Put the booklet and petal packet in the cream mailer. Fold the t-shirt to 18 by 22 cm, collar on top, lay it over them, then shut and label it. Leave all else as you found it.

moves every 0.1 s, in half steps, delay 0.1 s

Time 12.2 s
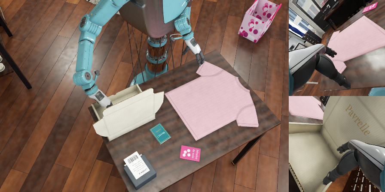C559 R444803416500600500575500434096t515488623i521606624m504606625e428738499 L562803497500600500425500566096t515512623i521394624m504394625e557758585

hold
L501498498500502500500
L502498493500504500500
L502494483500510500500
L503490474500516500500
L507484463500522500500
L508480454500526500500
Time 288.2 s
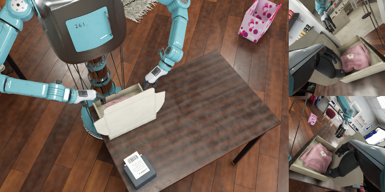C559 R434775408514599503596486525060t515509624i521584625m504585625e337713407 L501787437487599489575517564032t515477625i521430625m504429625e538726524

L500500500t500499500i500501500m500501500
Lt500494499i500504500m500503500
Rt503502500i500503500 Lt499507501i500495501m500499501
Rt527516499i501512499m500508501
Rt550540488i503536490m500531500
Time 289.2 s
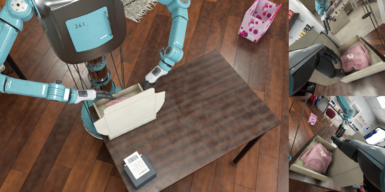C559 R434775408514599503596486525032t567595579i526637603m504647608e337713407 L501787437487599489575517564030t515476625i521431625m504431625e538726524

Rt494500503i502496504m500484511
Rt493490513i502487511m501428516
Rt487483517i503480515m501394483
Rt478479516i501477515m501413447
Rt481485508
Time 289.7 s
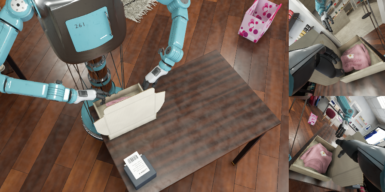C559 R434776408514599503596486525000t549590590i529625614m505559612e337713407 L501787437487599489575517564030t515476625i521431625m504431625e538726524

Ri500489506
Rt495497499i500495502
Rt499498500m500501494
R500500500501500502500 L499502498
R500502500499502502500 L497504497501500498500
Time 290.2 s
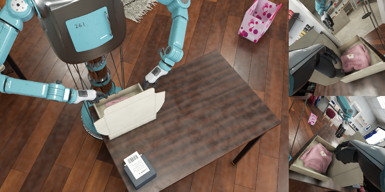C559 R434776408514599503596486525000t533579594i529610621m505540566e337713407 L501787437487599489575517564030t515476625i521431625m504431625e538726524

R502508501499506504500 L492508492503502495500t500497500
R505514503500510508500 L484512488505502495500t501493498i500503499m500502499
R507520502501514512500 L478520481506504492500t500496500i500504500m500504500
R507526502500516515500 L473526478508506490500t501492498i500504499m500503499
R509532504500520516500 L470530475509506487500t500502501i500499501m500500501
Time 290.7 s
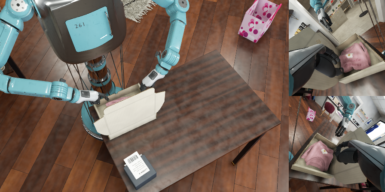C559 R435779408507600503598493517000t533578594i529610621m505541564e339714406 L498790434492599493577511562022t515471624i521434625m504433625e536728519

R509536502498522517500 L470534475510506485500t500499500i500503500m500504500
R509540502498522517500 L472534474510506485500t499499501i500502501
R511544503499520519500 L473536476510506485500i500504500m500505500
R511546503501520518500 L475538478511506487500t500496500i500504500m500505500
R511548503500520516500 L476538480509506487500t500496500i500505500m500505500
